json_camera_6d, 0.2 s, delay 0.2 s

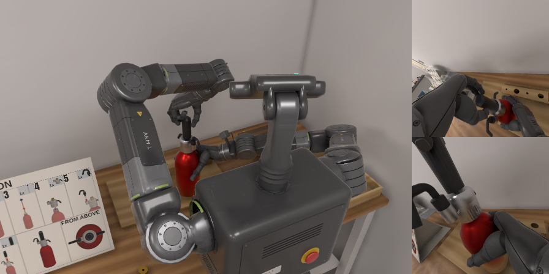R -69 108 1301, -70 71 -3, -55 -52 65, 89, tips 14 -2 126, 20 106 122, 4 99 127, -13 100 123, -28 99 105. L -62 -48 1190, -2 78 62, 94 23 -26, 32, tips 15 -23 124, 24 -71 125, 6 -71 125, -10 -40 66, -21 -39 59. Base. Camera 1002, 1 -79 -61
{"right": {"position": [-0.069, 0.108, 1.301], "rotation": [-0.446, -0.477, -0.757, -0.551, -0.519, 0.653], "gripper": 0.089, "thumb": [0.014, -0.002, 0.126], "index": [0.020, 0.106, 0.122], "middle": [0.004, 0.099, 0.127], "ring": [-0.013, 0.100, 0.123], "little": [-0.028, 0.099, 0.105]}, "left": {"position": [-0.062, -0.048, 1.190], "rotation": [0.350, -0.576, 0.739, 0.937, 0.233, -0.262], "gripper": 0.032, "thumb": [0.015, -0.023, 0.124], "index": [0.024, -0.071, 0.125], "middle": [0.006, -0.071, 0.125], "ring": [-0.010, -0.040, 0.066], "little": [-0.021, -0.039, 0.059]}, "base": [0.000, 0.000, 0.000]}

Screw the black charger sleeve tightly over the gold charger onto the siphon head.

{"right": {"position": [-0.069, 0.109, 1.301], "rotation": [-0.456, -0.479, -0.750, -0.551, -0.510, 0.661], "gripper": 0.075, "thumb": [0.016, 0.025, 0.128], "index": [0.021, 0.099, 0.125], "middle": [0.004, 0.080, 0.126], "ring": [-0.013, 0.092, 0.124], "little": [-0.028, 0.099, 0.105]}, "left": {"position": [-0.061, -0.047, 1.190], "rotation": [-0.062, -0.614, 0.787, 0.998, -0.019, 0.063], "gripper": 0.032, "thumb": [0.015, -0.022, 0.124], "index": [0.024, -0.071, 0.125], "middle": [0.006, -0.071, 0.125], "ring": [-0.010, -0.040, 0.066], "little": [-0.021, -0.039, 0.059]}, "base": [0.000, 0.000, 0.000]}
